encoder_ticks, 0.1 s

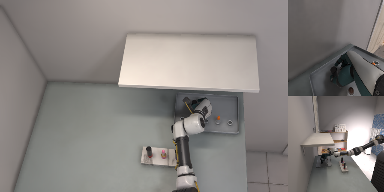R joints 46 38 50 3 -44 89, 635 -667 52, 69 4 -72, 6 -100 0, 20, tips 15 23 124, 15 71 125, 7 43 72, -10 40 64, -21 39 57. Torso joints 240. Base. Camera -42 -217 1438, 51 -16 -85, -43 -90 -10
2573,2476,2618,2086,1544,3057,20,15,23,124,15,71,125,7,43,72,-10,40,64,-21,39,57,240,0,0,2048

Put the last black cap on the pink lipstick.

2591,2473,2601,2094,1532,3026,20,15,22,124,15,71,125,6,44,74,-10,40,66,-21,39,58,241,0,0,2048
